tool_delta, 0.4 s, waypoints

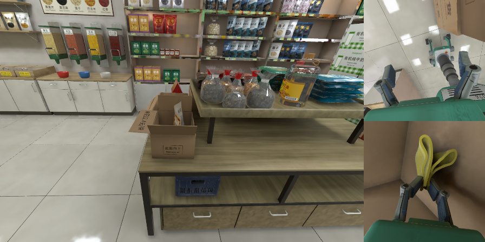R 3433 486 -799, 13 76 -64, -14 65 74, 9. L 3796 185 -607, 0 100 0, -100 0 4, 116. Base. Camera 533, 1 47 88, 100 -3 0

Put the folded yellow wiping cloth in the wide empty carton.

R499535500496500500491 L500501500 B500500500
